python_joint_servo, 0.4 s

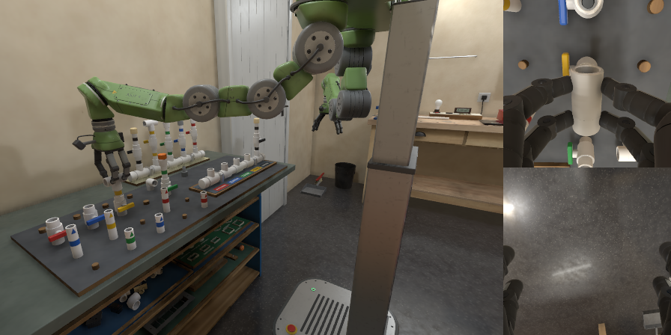R joints 62 -24 90 52 107 163 54, 261 -542 164, 0 -1 -100, 99 -16 0, 126, tips 18 -74 147, 18 74 147, -18 74 147, -18 -74 147. L joints 28 47 28 27 47 -128 -163, 612 476 144, 0 -2 -100, 100 -1 0, 20, tips 18 17 145, 18 -19 145, -18 -18 145, -18 18 145. Torso joints 708. Base. Camera -163 874 417, 52 -79 -31, -84 -54 -2
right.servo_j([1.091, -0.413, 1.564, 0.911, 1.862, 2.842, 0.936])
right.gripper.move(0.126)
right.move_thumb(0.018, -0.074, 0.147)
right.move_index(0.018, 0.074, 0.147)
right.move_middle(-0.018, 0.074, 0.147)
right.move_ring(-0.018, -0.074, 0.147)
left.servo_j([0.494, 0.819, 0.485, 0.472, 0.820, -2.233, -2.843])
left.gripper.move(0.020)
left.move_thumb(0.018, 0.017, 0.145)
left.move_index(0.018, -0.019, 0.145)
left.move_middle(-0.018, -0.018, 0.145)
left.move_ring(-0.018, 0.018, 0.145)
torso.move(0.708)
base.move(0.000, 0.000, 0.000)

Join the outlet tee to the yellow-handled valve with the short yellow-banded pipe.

right.servo_j([1.085, -0.412, 1.565, 0.909, 1.858, 2.844, 0.939])
left.servo_j([0.494, 0.815, 0.453, 0.479, 0.798, -2.197, -2.866])
left.gripper.move(0.005)
left.move_thumb(0.018, -0.015, 0.126)
left.move_index(0.018, 0.027, 0.115)
left.move_middle(-0.018, 0.026, 0.116)
left.move_ring(-0.018, -0.026, 0.116)
